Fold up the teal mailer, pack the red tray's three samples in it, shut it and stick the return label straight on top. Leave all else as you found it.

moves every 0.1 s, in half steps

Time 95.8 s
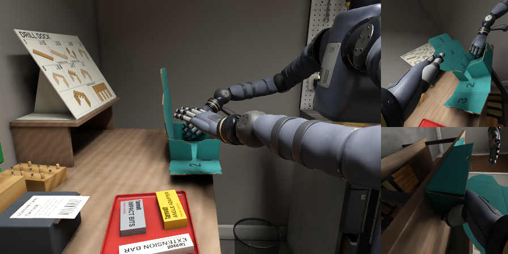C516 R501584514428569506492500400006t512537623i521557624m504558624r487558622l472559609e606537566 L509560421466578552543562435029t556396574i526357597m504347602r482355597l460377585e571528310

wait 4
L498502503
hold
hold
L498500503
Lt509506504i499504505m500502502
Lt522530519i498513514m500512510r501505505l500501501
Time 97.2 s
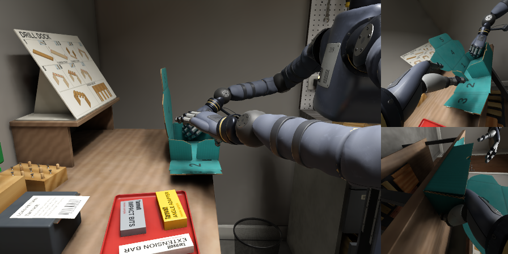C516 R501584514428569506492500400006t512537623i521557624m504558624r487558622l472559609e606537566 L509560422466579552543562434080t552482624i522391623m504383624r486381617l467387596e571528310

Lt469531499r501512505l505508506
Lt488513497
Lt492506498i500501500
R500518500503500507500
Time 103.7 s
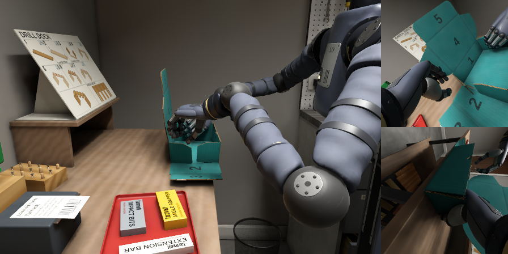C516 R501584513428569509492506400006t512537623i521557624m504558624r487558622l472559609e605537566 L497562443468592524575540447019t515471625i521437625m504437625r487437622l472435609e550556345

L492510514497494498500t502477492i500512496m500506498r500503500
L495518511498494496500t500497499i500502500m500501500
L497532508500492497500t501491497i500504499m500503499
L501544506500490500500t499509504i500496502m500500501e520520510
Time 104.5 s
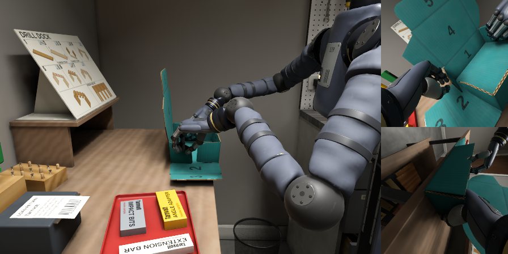C516 R501584513428569510492506400006t512537623i521557624m504558624r487558622l472559609e605537566 L498574448466593517583538460008t515464624i521441625m504440625r488440622l472438609e555565356

L507504552498470499500
L500502554500466500500
L491502550500464500500
L483504547498464499500
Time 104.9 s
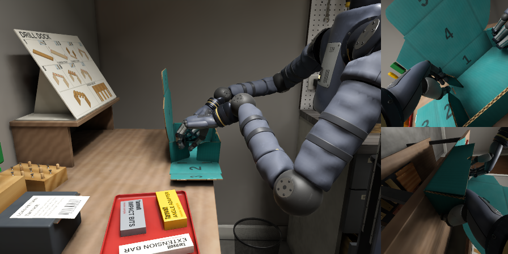C516 R501584513428569509492506400006t512537623i521557624m504558624r487558622l472559609e605537566 L499575458463593508591538482010t515466624i521441625m504441626r488440622l472438609e557571377

L477504542498462499500i501499501e493496591
L470504538499464502500
L465504529499470502500
L463504520500478500500e478480544
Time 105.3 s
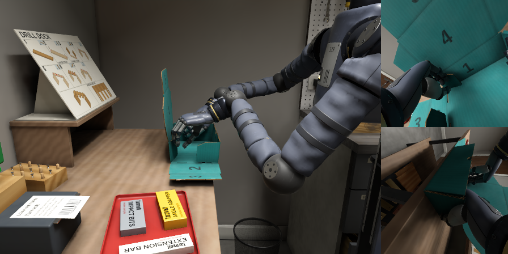C516 R501584513428569510492506400006t512537623i521557624m504558624r487558622l472559609e605537566 L493575466462592498592538506010t515466624i522440626m504442625r488440622l472438609e555569396

L472504512i499501500m500498500e473480517
L486504502i499501499e481488496
Rr500499500 L506504492498508499500m500496501e493500475
L522502484498518499500m500495502e503510455
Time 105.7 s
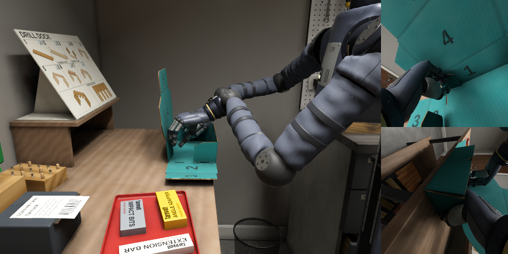C516 R501584514428569511491506401006t512536624i521556624m504557624r487557621l472559609e605537566 L492575466462592496592538509009t515466624i521441625m504442625r488440622l472438609e551567396

L530500475501528498500m500496501
Rr500498499 L529498469501534498500
L523494465498536499500m500501500
L515484462498536499500
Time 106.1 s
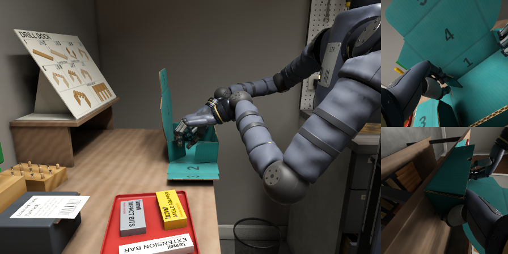C516 R501584513428569510492506401006t512536624i521556624m504557624r487557621l472559609e605537566 L498574460462593505592538487011t515466624i521441625m504439626r488440622l472438609e553569380

L506460465501534498500e494490429
L497442466501530498500t500502500i500498500m500499499r500498500l500498500
L497446470502526501500
L498464476500520503500m500499500r500499500
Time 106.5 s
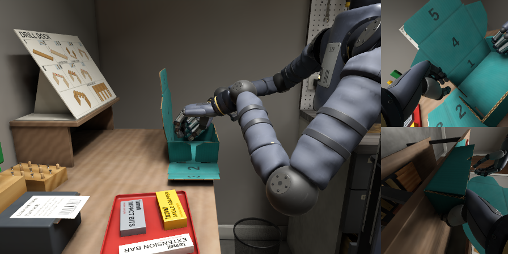C516 R501584513428569510492506400006t512536624i521556624m504557624r487557621l472559609e605537566 L499563452465592515586538466013t515467624i521440625m504439625r487438622l472436609e550565366

L498482486
L495496496500504500500
hold
hold
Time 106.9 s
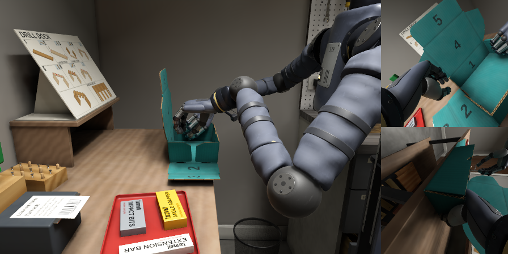C516 R501584513428569510492506400006t512536624i521556624m504557624r487557621l472559609e605537566 L499561450465592517583539461014t515468624i521439625m504439625r488438622l472436609e550564362

L498502503
hold
L498502496502502501500t500503500i500497500m500497500r500497500l500497500
L501500488503506502500
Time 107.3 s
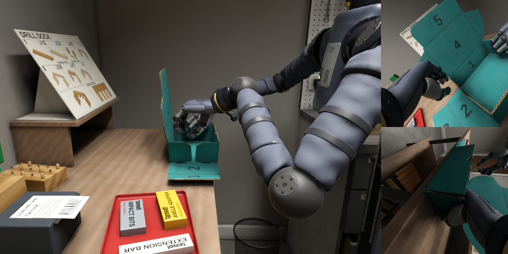C516 R501584513428569510492506400006t512536624i521556624m504557624r487557621l472559609e605537566 L500561450464592518583540461016t515469624i521438625m504437625r487437622l472434609e550564362

L504500481503510502500t500505500i500495500m500495500r500495500l500495500
L504500478502512504500
L504500478502512504500t500505500i500495500m500495500r500495500l500495500
L502500480505512504500
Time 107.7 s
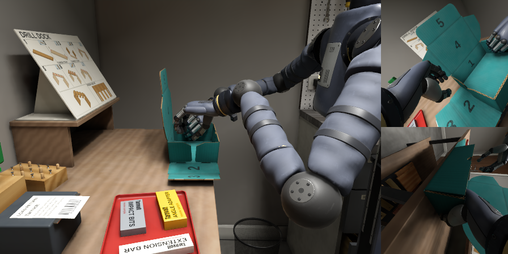C516 R501584513428569510492506400006t512536624i521556624m504557624r487557621l472559609e605537566 L501560445463590523578544454027t515474624i521432625m504432625r487431622l472429609e553562352

L502500480505512504500t500505500i500494500m500495500r500495500l500495500
L504500481504512505500m500496500
L504498481504512505500t500506500i500495500m500494500r500495500l500495500
L502498480503512502500m500496500
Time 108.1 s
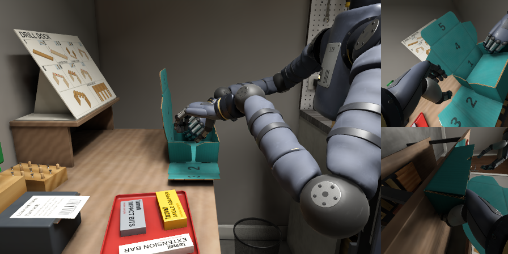C516 R501584513428569510492506400006t512536624i521556624m504557624r487557621l472559609e605537566 L503559441462588529572548450037t514479624i521427625m504427625r487427622l472425609e557558341

L502500480503512502500t501506500i500495500m500495500r500495500l500495500
L502500480504512505500r500496500
L504500478504512505500t500505500i500495500m500495500r500495500l500495500
L505500479503512502500r500496500
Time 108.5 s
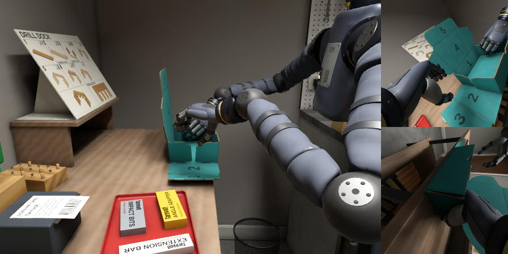C516 R501584513428569510492506400006t512536624i521556624m504557624r487557621l472559609e605537566 L504559436462586535566551445048t515485624i521422625m504422625r487421622l472419609e560552331

L504500481503512502500t500505500i500495500m500495500r500495500l501495500
L502500480504512505500t500504500r500496500
L502500480504512505500t500506500i500494500m500495500r500495500l501497500
L502500480503512502500
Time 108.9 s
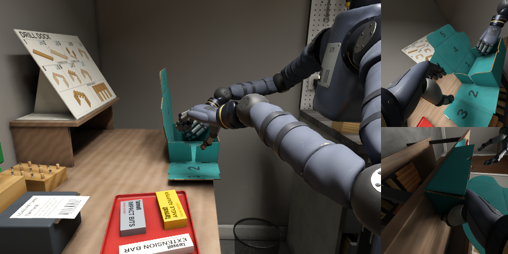C516 R501584513428569510492506400006t512536624i521556624m504557624r487557621l472559609e605537566 L506558431463583541558555440061t515491624i521415625m504415625r487415622l473413609e564545322

L502498480503512502500t500506500i500495500m500494500r500495500l500495499
L502500480504512505500t500504500m500496500
L502500480504512505500t500505500i500495500m500495500r500494500l499494498
L502500480503512502500r500496500
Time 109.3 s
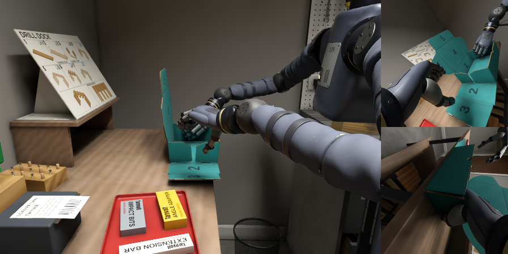C516 R501584513428569510492506400006t512536624i521556624m504557624r487557621l472559609e605537566 L507557426464581547550559436072t515497624i521410625m504410626r487409622l472407608e568536315

L503500482503512502500t500505500i500495500m500495500r500495500l500497499
L503502482504512505500
L501506486503508502500t500506500i500495500m500494500r500495500l500497499
L499514492502504501500t500504500m500496500l500496498
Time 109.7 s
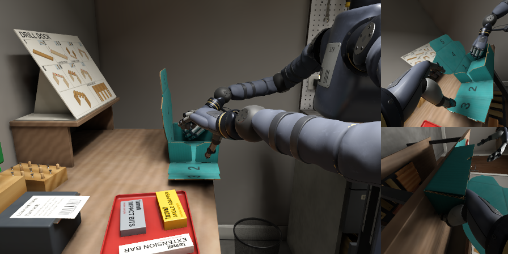C516 R501584513428569510492506400006t512536624i521556624m504557624r487557621l472559609e605537566 L508558422466579552543562435084t515503624i521404625m504404626r487403622l472404606e570528310

L498520499500502500500t500505500i500495500m500495500r500495500l500495498
L499522502
L498524503t500505499i500496500m500495499r500495500l500496498
L496524502i500497500m500496500
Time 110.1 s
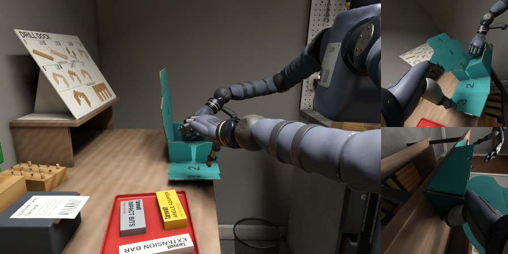C516 R501584513428569510492506400006t512536624i521556624m504557624r487557621l472559609e605537566 L509562422466579552543562434093t515507624i521399625m504399625r487399622l472399604e571530311

L496522502t500504499i500496499m500495500r500495500l500497498
L498520503
L496516502t501502500i500497500m500497500r500497500l500498499
L496512502
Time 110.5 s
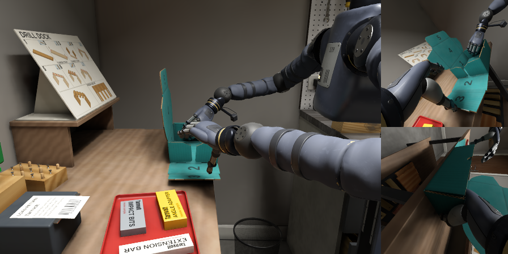C516 R501584513428569510492506400006t512536624i521556624m504557624r487557621l472559609e605537566 L508566422466579552543562434096t515512623i521394624m504394625r487393622l472396602e572532312

L496508502
hold
hold
hold
L497522500500502500500t500498501i500501501m500502500r500502500l500501501
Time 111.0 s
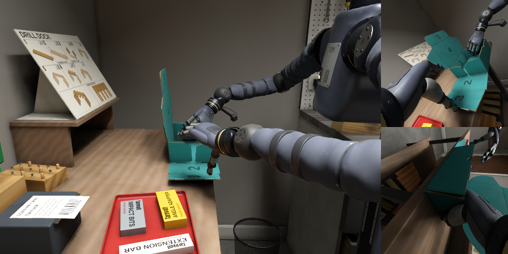C516 R501584513428569510492506400006t512536624i521556624m504557624r487557621l472559609e605537566 L508567422466579552543562434096t515512623i521395625m504393625r487393622l472396602e572533312

L494540498t500496501i500503501m500504500r500504500l500503502
L492544497t500495502m500501500r500504500
L494540501t499487503i500507502m500504500r500504500l500503502
L497532508498502499500t499498500i500501500m501500500
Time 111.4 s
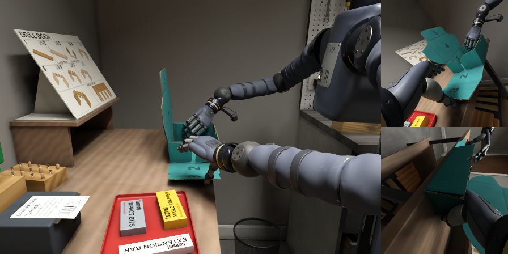C516 R501584513428569510492506400006t512536624i521556624m504557624r487557621l472559609e605537566 L508577421467579552542562434088t515502626i521401626m504397625r487398622l472400604e573536313

L498520513t500491501i500503501m500503500r500504500l500503501
L498508520500500500500t500504499i500499499m500503500r500502500l500501501
L500500524t500502499i500503499m500505500r500504500l500501500
L498478526t500506499i500500499m500505500l500502501
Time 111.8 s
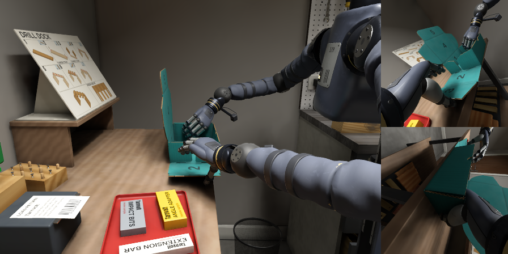C516 R501584513428569510492506400006t512536624i521556624m504557624r487557621l472559609e605537566 L508577425467579552542562433087t514505625i521404627m504401625r487402622l472402605e572540316

L498458526i500500499m500505500r500504500l500501501
L499444529i500502499m500504500l500503501
L499442529t502492502i500503501m500501500r500503500l500504502
L499444536t502476503i500510501m500504500l500503501
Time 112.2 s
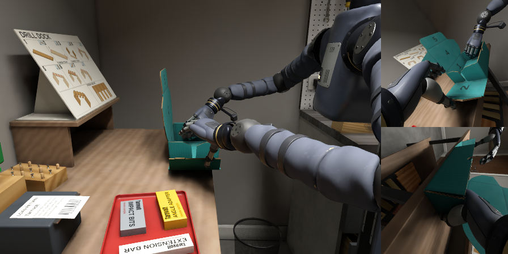C516 R501584513428569510492506400006t512536624i521556624m504557624r487557621l472559609e605537566 L508566430467579552542562433087t514507625i521405626m504405625r487406622l472405607e567538317

L498448543t502470502i500512502m500505500
L499454549t502463499i499517501m500509500
L499458553t502469496i499513500e459520537
L498464558i500509499
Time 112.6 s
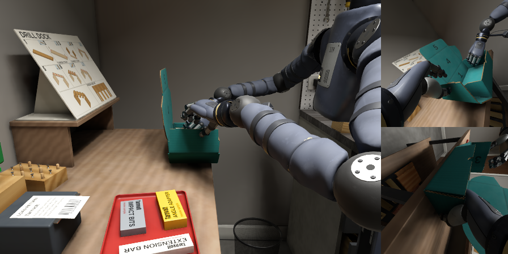C516 R501584513428569510492506400006t512536624i521556624m504557624r487557621l472559609e605537566 L509555442467579552542562433031t516466625i520424627m504414625r487407622l473410609e559542323

L498472560t499511498i501505498m500514500r500517500l500515500
L498482565t499529499i501494499m500504500r500512500l499506501
L496490566t499523499i500500499m500509500r500515499l500511500
L498496568t501522498i500493500m500496500r500499500l500496499
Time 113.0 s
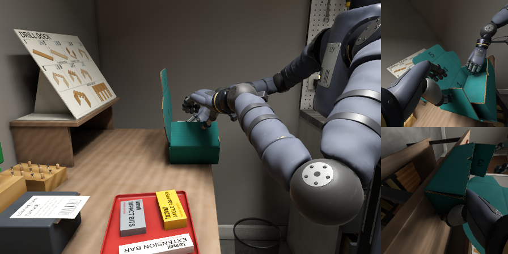C516 R501584513428569510492506400006t512536624i521556624m504557624r487557621l472559609e605537566 L509550456467579552542562433049t513488623i521424626m504423626r487423622l472421610e550550337

L499504566t502515498i500495500m500496500r500496500l500496499
L498510560m500494500
L499512546
L501508506498502499500t502498500
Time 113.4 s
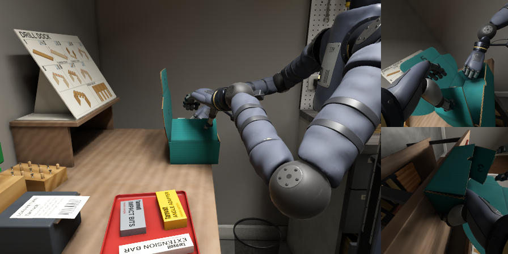C516 R501584513428569509492506400006t512536624i521556624m504558624r487557621l472559609e605537566 L510552466467579552542561433068t515501622i521418626m504418626r487417622l472415609e547556350

L501502461t502495501
L503496424498502499500t501493501
L505494405497504498500t501493501
L502498398497504498500
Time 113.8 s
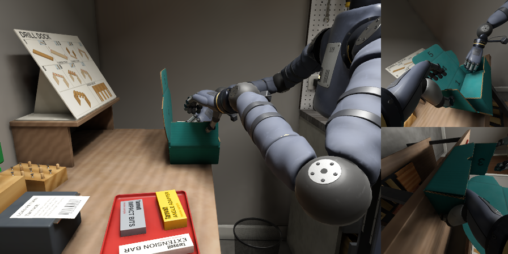C516 R501584513428569510492506400006t512536624i521556624m504558624r487557621l472559609e605537566 L511551449469580551541560431060t516493623i521418626m504417626r487417622l472415609e551548334

L502504398497502498500t499496501
L499514398495502496500t499497501
L497524402494502495500
L496534413494500495500
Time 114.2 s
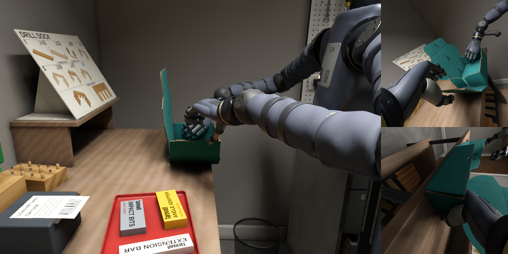C516 R501584513428569510492506400006t512536624i521556624m504558624r487557621l472559609e605537566 L512555426471583548541556428057t515490624i521418626m504417626r487417622l472415609e563527313

L496540430495500496500
L497536453495500496500
L497526473
L497516488
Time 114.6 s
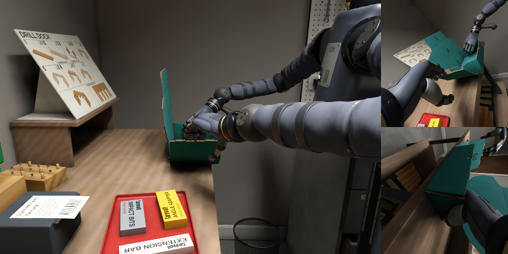C516 R501584513428569510492506400006t512536624i521556624m504558624r487557621l472559609e605537566 L512561416473584546542554427057t515489624i521418626m504417626r487417622l472415609e569517307

L495508496498500499500
L497504500
hold
hold
hold
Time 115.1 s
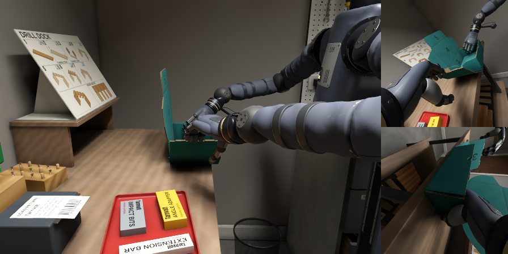C516 R501584513428569510492506400006t512536624i521556624m504558624r487557621l472559609e605537566 L512562415473585546542553427057t515489624i521418626m504417626r487417622l472415609e570516307

L493512507502504501500
L487524511504508501500
L485528511504510501500
L485526511505510504500
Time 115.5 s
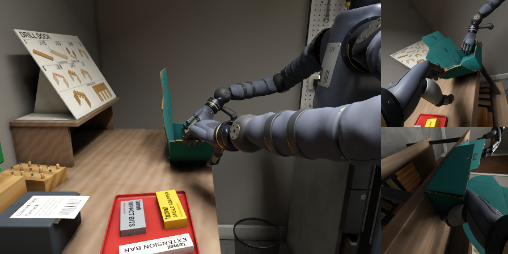C516 R501584513428569510492506400006t512536624i521556624m504558624r487557621l472559609e605537566 L510566417475583549538555426057t515489624i521418626m504417626r487417622l472415609e566516308

L483526517506514505500
L482530529509520509500
L482522539507522510500
L487504545506522509500
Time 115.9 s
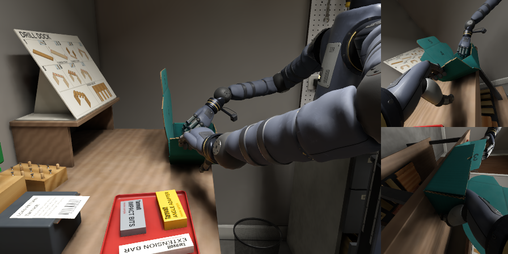C516 R501584513428569510492506400006t512536624i521556624m504558624r487557621l472559609e605537566 L507570423476578558524562425057t515489624i521418626m504417626r487417622l472415609e554513314

L489486549505518506500
L488478551503516507500
L489478553501514506500
L489480553501512506500
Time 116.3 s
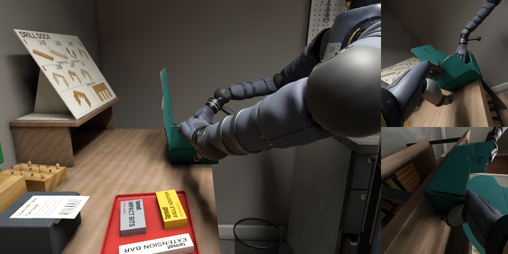C516 R501584513428569510492506400006t512536624i521556624m504558624r487557621l472559609e605537566 L505566434480575563511565425057t515489624i521418626m504418626r487417622l472415609e544511321

L489484556498512506500
L489490556496512505500
L488496558494512505500
L489500559493512507500i500498499
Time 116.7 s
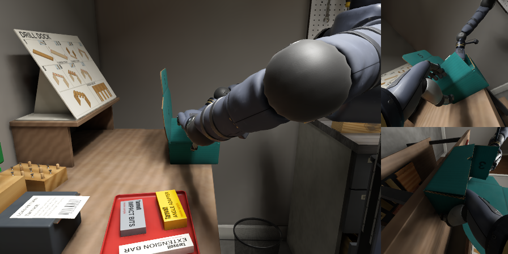C516 R501584513428569510492506400006t512536624i521556624m504558624r487557621l472559609e605537566 L503563446483576562501564423056t515489624i521419626m504417626r487417622l472415609e534509330

L488508558490512507500
L487516555485510507500
L491520550479506509500t500499500i500498500m500501499r500501500
L495526541471500509500
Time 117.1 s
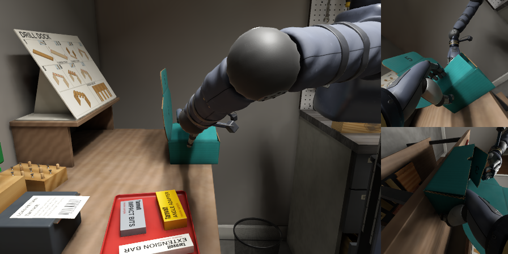C516 R501584513428569510492506400006t512536624i521556624m504558624r487557621l472559609e605537566 L502566457482582555491554416056t515489624i521418625m504418625r487417622l472415609e525505343

L496526529467494511500t500498500i500500501m500501500l500501500
L499520519468492514500
L501516513468490517500t500497500i500502500r500502500l500502500
L500516510467490518500t500492500i500504500m500502500r500506500l500505500
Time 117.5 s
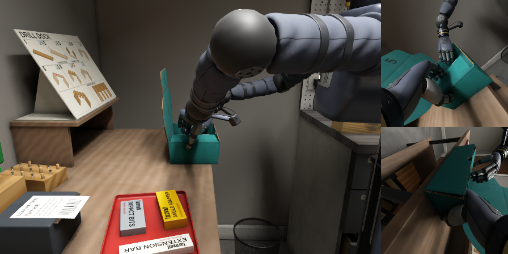C516 R501584513428569510492506400006t512536624i521556624m504558624r487557621l472559609e605537566 L501570461471590533492532406054t515488624i521418625m504419625r487418622l472417609e520498352

L499518509469490519500t500491500i500505500
L496520505470488521500t500491500i500505500m500503500r500505500l500504500
L498522503473488520500t501491499i500506499m500503499r500503500l500503500
L498522503478490521500t501491499i500506500m500503500r500503500l500503500
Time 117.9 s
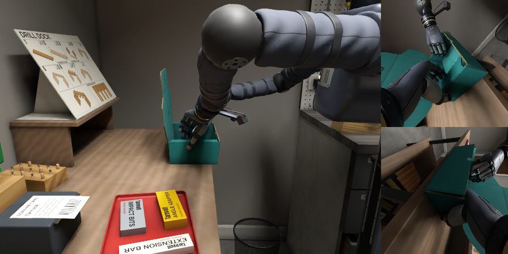C516 R501584513428569510492506400006t512536624i521556624m504558624r487557621l472559609e605537566 L501574460455589509497509400045t514482624i521422625m504422625r487425622l472422609e517496361

L498522503482492522500t501491499i500506500m500503500r500503500l500503500
L500520500486494522500t501491499i500506500m500503500r500503500l500503500
L498518499491496523500t502489498i500506499m500504499r500503500l500503500
L498518499494498523500t502488498i500506499m500504499r500503500l500504500
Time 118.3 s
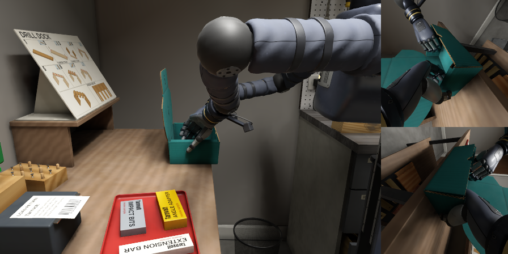C516 R501584513428569510492506400006t512536624i521556624m504558624r487557621l472559609e605537566 L501577459440580498501498400036t514477624i521427625m504426625r487428622l472426609e516500366

L500516497496500519500t502488498i500506499m500504500r500503500
L500516497497504518500t502487498i500506499m500504500l501503500
L500516497498504516500t503487497i500507499m500504500r500503500e500516500
L500516497498504513500t503487497i500508499m500504500r500503500l500503500
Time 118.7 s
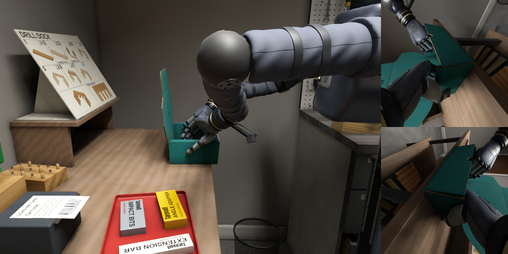C516 R501584513428569510492506400006t512536624i521556624m504557624r487557621l472559609e605537566 L501578458429570497501496400024t514471623i521432624m504431624r487432622l473430609e516505367

L500512500500506510500t503487497i500508499m500504500r500503500l500503500
L500510500502506504500t503486496m500504499r500503500l500503500
L500510497503506500500t504484495i500507498m500504499r500503500l500503500
L498510499503506500500t504484495i499507498m500504499r500503500l500503500
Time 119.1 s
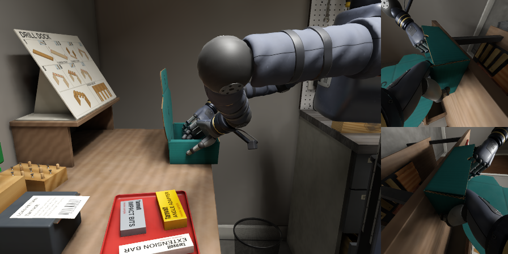C516 R501584513428569510492506400006t512536624i521556624m504557624r487557621l472559609e605537566 L501579457425566500497497400015t514466622i521437624m504436624r487436622l472433609e516507365

L498510499504506498500t504484496i499508498
L498510499504506498500t505484495i499510498m500503500r500502500l500502500
L497510500504504498500t505483494i500511497m500503500r500502500l500502500
L496510502502504497500t505482493i500513496m500504499r500503500l500503500
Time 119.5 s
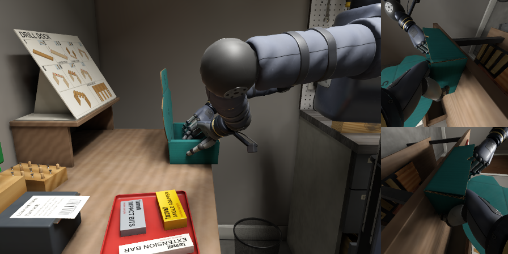C516 R501584513428569510492506400006t512536624i521556624m504557624r487557621l472559609e605537566 L501580456425566504494500400010t514463622i520438624m504439624r487438622l472436609e517508362

L498508503t506481493i500514496m500504499
L498508503t506480492i500514495m500504498r500502500l500502500
Lt506478491i500514495m500505498r500502500l500502500
Lt507477490i499515494m500506498r500502500
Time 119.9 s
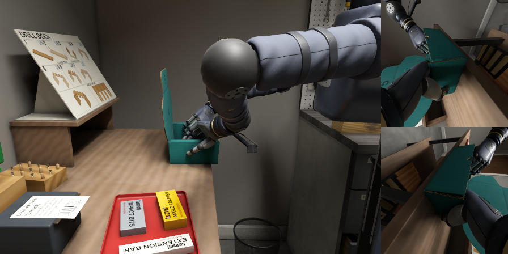C516 R501584513428569510492506400006t512536624i521556624m504557624r487557621l472559609e605537566 L501580456425566505493500400007t513462622i521440624m504441623r487441622l472439609e518508361

Lt507476490
Lt507475489i499516494l500501500
L498512503t508474488m501506497
L498520503t508476489
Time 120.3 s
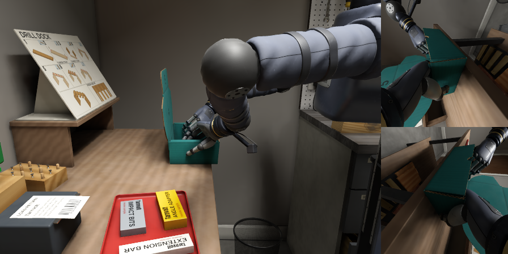C516 R501584513428569510492506400006t512536624i521556624m504557624r487557621l472559609e605537566 L501580456425566505493500400006t513462622i520440624m504441623r487442622l472441609e518508361

L498528503t508480492i500513495m501505498
L498532503500498497500t505482493i500510496m500503499
L498536503t504484494i500508497m500502500
L498542503498498499500t504485495i501506498
